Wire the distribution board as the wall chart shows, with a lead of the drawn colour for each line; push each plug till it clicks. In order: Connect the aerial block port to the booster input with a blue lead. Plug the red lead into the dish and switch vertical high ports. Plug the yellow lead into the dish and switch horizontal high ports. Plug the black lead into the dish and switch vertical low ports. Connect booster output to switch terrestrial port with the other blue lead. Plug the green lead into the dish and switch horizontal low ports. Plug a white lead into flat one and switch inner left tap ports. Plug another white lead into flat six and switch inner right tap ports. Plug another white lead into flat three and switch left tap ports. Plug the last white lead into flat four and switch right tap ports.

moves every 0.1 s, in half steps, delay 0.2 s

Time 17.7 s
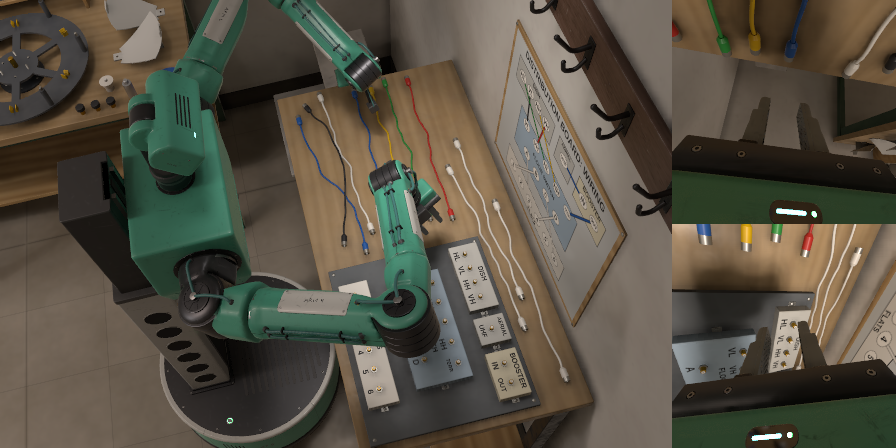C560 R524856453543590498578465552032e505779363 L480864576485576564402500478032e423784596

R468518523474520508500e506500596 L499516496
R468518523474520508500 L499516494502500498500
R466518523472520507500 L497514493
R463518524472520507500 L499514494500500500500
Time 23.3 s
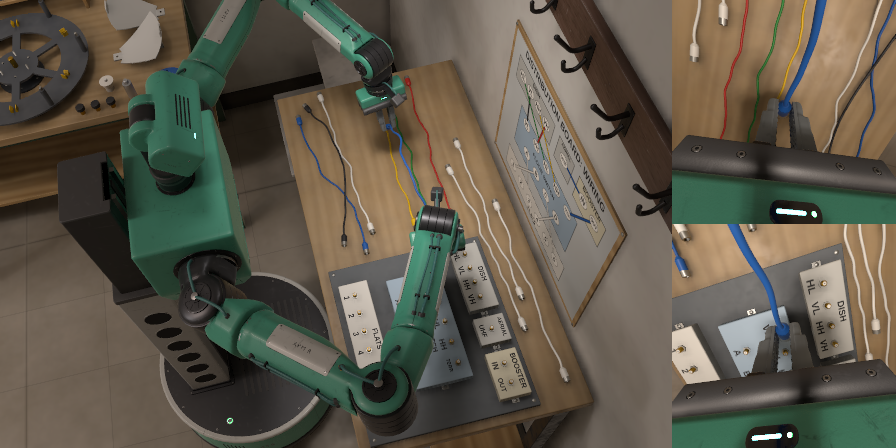C560 R528853430506597523599492510014e494789332 L504853520515597483406508466014e428788594

R540496432523508498500e453530441 L539498403479492490500
R538496431522510500500 L538498405480490488500
R538496433520510499500 L538498405480490488500e556510459
R537498435520510499500 L538498405479490490500e556508455
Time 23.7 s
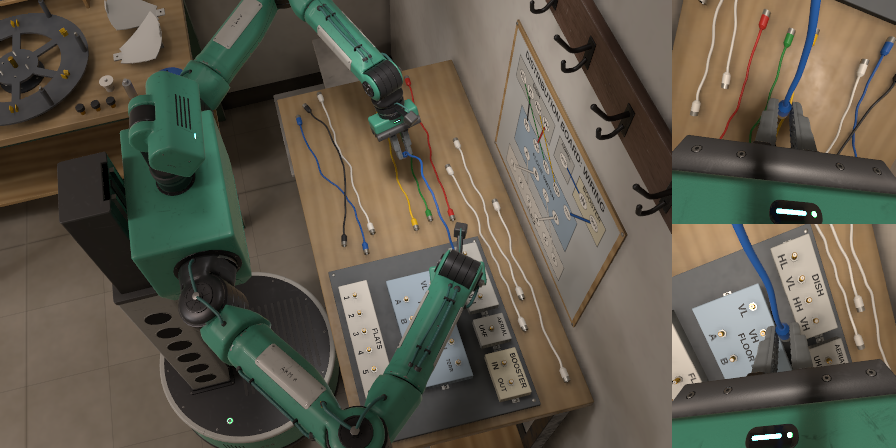C560 R537852414508592539599490502014e483796316 L513852498523592469409509459014e441789587

R537500437520510499500 L538500405479490490500e554514454
R537502439520510501500 L538504405481490491500e555514449
R534504443520510501500 L538506407481490491500e554516446
R529506450518510501500 L538508407483490491500e555516438
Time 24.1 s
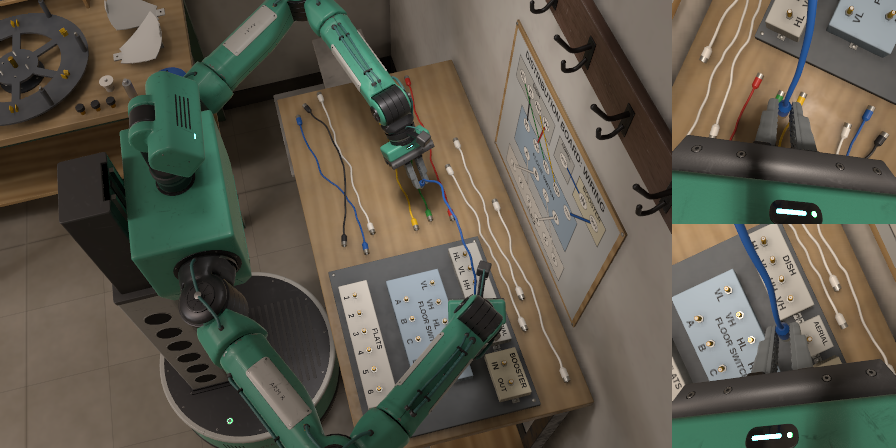C560 R546852400511584552599491493014e474802307 L522852476532585458413508451014e453791578

R523506457514510500500 L538508407485490491500
R520506463512510500500 L538506407487490494500
R520506467512510500500 L538506407487490494500
R518506468512510502500 L538508407489490494500e548524419
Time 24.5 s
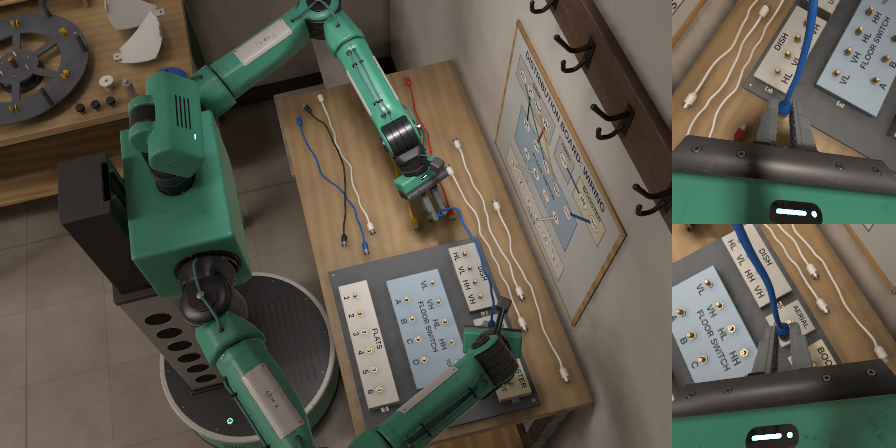C560 R553854389515577562599494485014e468806302 L531854455540577451418506444014e465794564

R515506472512508502500 L538508407489492496500e545520414
R514506478510506500500 L538508407489492496500e538524417
R511506484508506499500 L538508407491492494500e535528411
R506506487508506501500 L538508407495494495500e532530404
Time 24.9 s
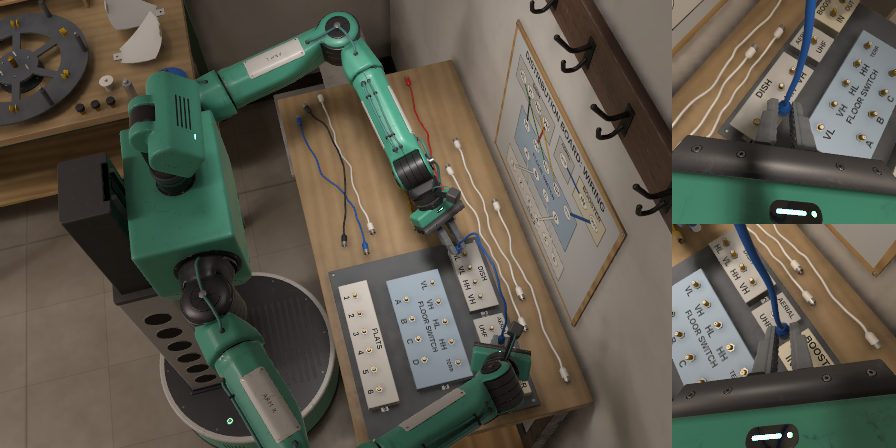C560 R558856382518571568597497478014e465808301 L541856433545571447422503438014e475799547

R504506489506506501500 L538508407494494497500e527528401
R501506492504506501500 L540508407494494497500e522526396
R501510496504504501500 L537512415496496497500e515528401
R500514498504504501500e506506501 L531516424496496497500e509528410
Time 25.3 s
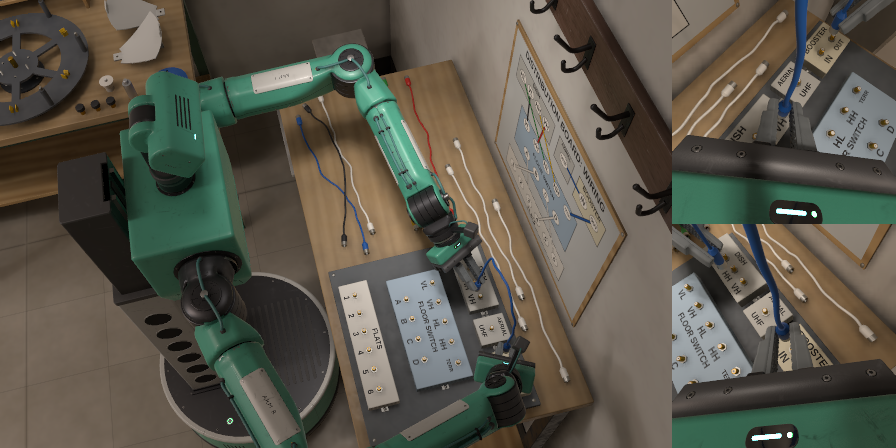C560 R560858378521568571596498473014e464809300 L550859411549568445425501434014e482804527

R500522498 L523524445
R498528500502502500500 L513530472498498498500
R496524501 L503526492
R498508502 L500512502
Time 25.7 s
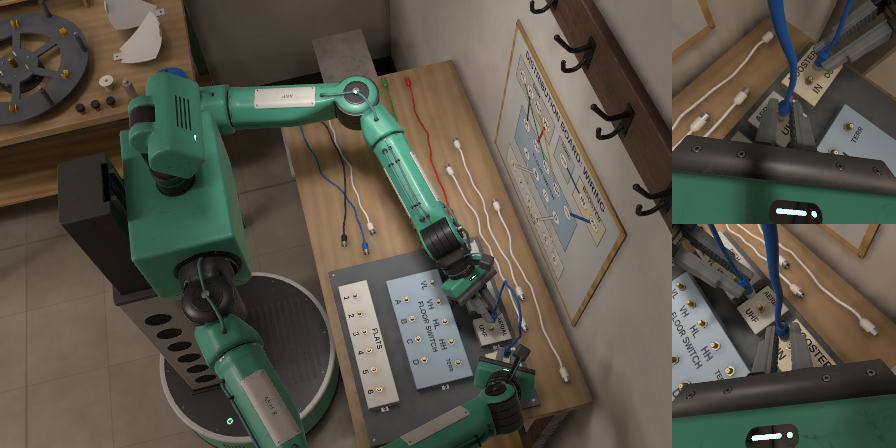C560 R561863377522566572596500471014e464810300 L556863396551566445426500432014e484810508

hold
L496498501
R498498502
hold
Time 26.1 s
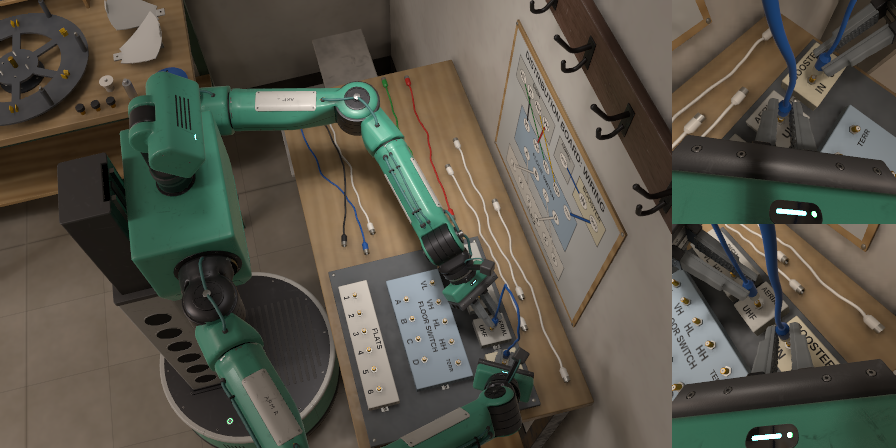C560 R560865377522566572595500470014e464811300 L557866396551566445427500432014e484812506

hold
R497496506 L495498505
hold
hold
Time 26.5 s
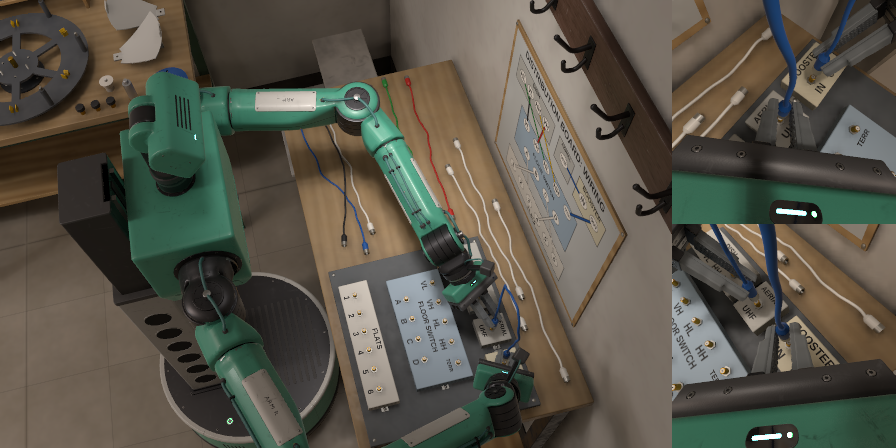C560 R561865377522566572595500470014e464812300 L557866396551566445427500432014e484813506

hold
R498504498
R499508496 L496500501
R497510495 L495502503
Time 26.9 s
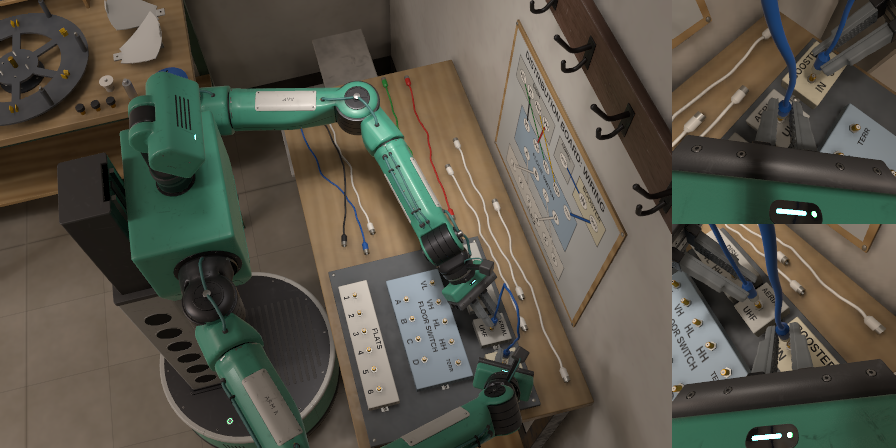C560 R561865378522566572595500470014e464812300 L556866396551566445427500432014e484813507

R497508495 L495502503
R498504498
hold
hold
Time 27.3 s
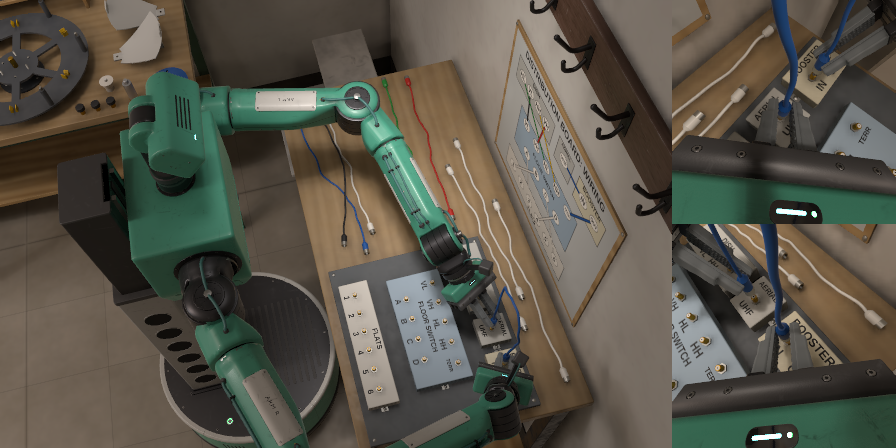C560 R561868376522566572595500470014e464812300 L556867396551566445427500432014e484813507

hold
R497502504 L496502501
R497506504 L496508501
R497510504 L498512502
R498510502 L498512502
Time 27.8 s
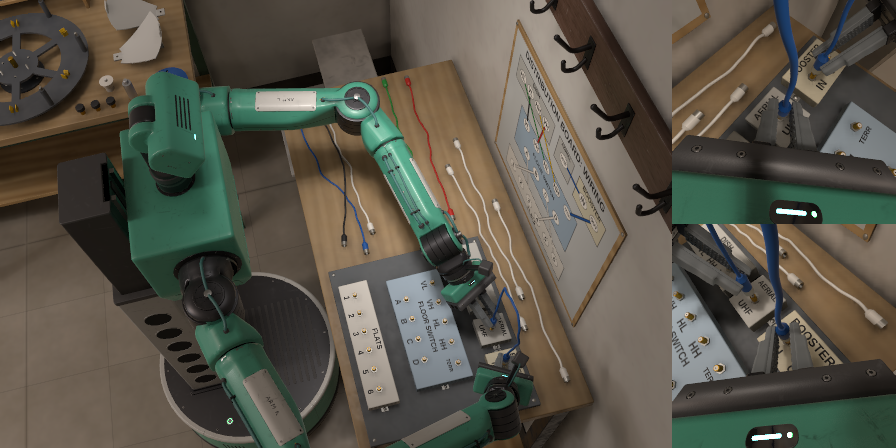C560 R561869377522566572595500470014e464813300 L556868396551566445427500432014e484814507

R498508502 L498510502
R497506504 L498508502
R498506502 L498506502
hold
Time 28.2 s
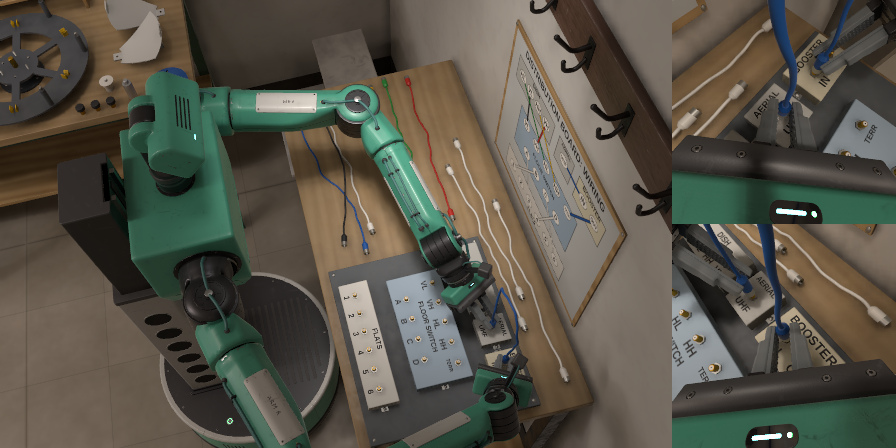C560 R561871377523565572595500470014e465813300 L556870396551566445426500432014e484815507

hold
hold
L498508502
L498512502
R497508504 L498516502
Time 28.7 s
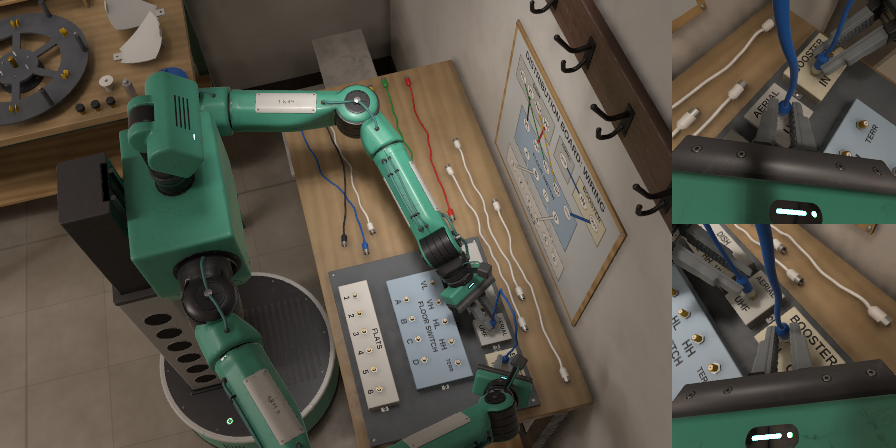C560 R561872377523565572595500470014e465813300 L556871396551565444426500432014e484816507

R497512504 L498518502e500506490
R498516502 L498522502
R498518502 L498520502
R498522502 L498522502
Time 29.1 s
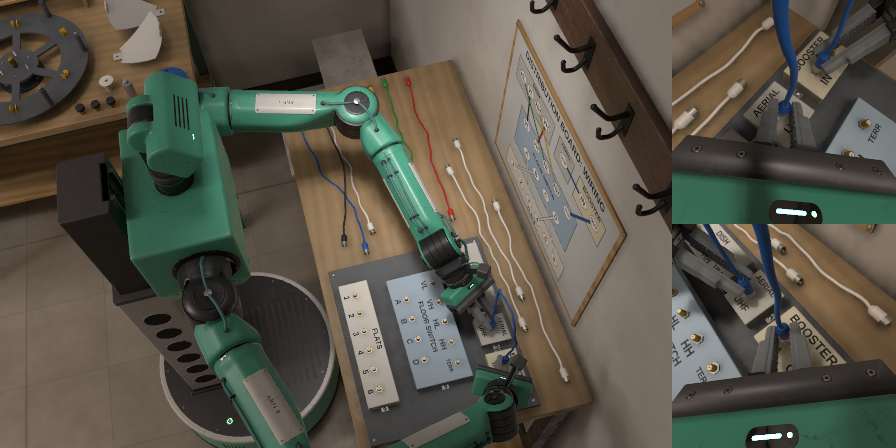C560 R561872377523565572595500470014e465814300 L556872396552564444426500432014e484816507

R497524504 L498520502
L498510502
L498500502
R498510502 L496498501
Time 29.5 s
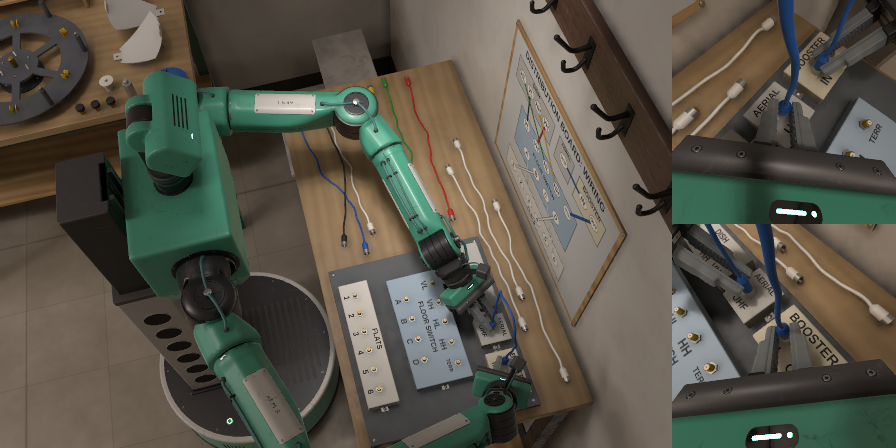C560 R561873376523564573595499470014e465814301 L556872396552564444426500432014e484817506

R498500502
hold
R497498504
hold
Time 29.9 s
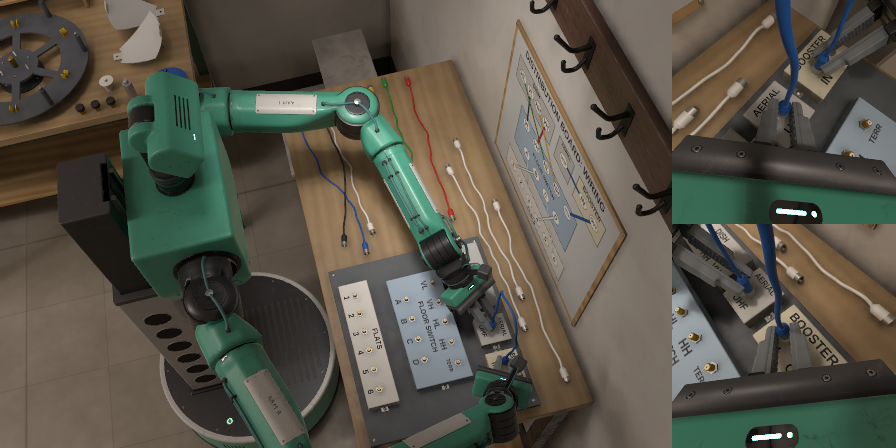C560 R561873377522565573595500470014e465814300 L556872396551565445427500432014e484816506

hold
R498498502498500500518 L496498501500500500518
hold
R498498502500500500500
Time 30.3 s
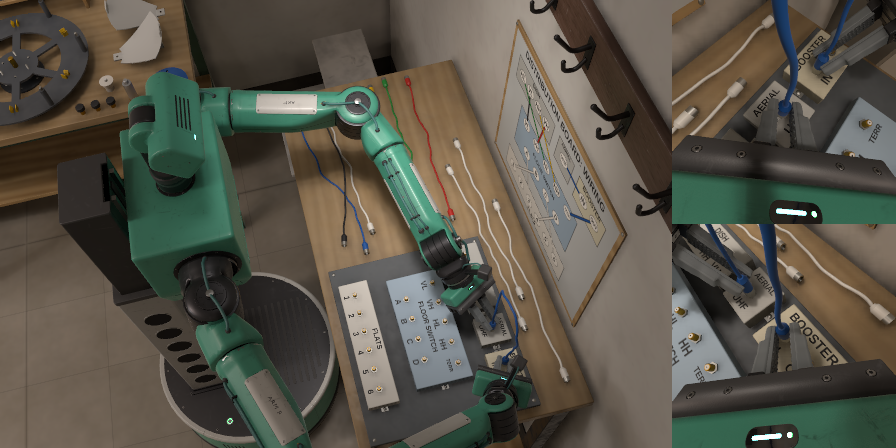C560 R561873377523565572595500470014e465814300 L556872396551566445427500432016e484816506

L498498502
hold
hold
hold
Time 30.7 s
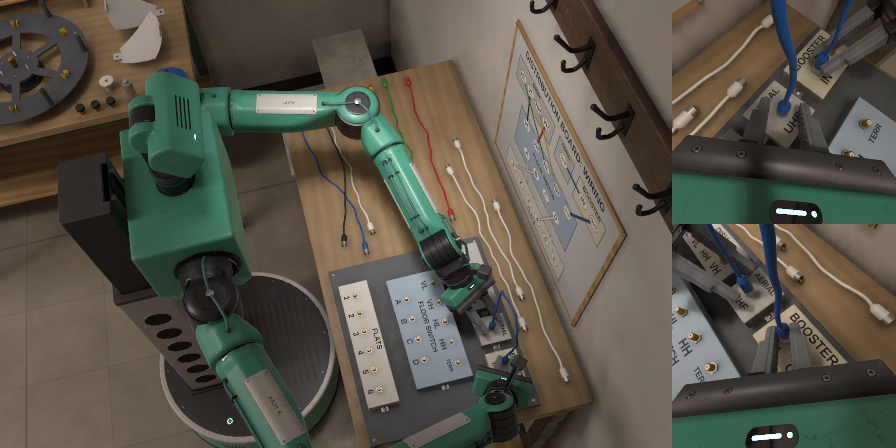C560 R561873377523565572595500470020e465814300 L556872396551566445427500432032e484816506

hold
R495490495 L493490507
R491476482 L483476517
R485458467 L473462528
R481444454 L465448537e501464545
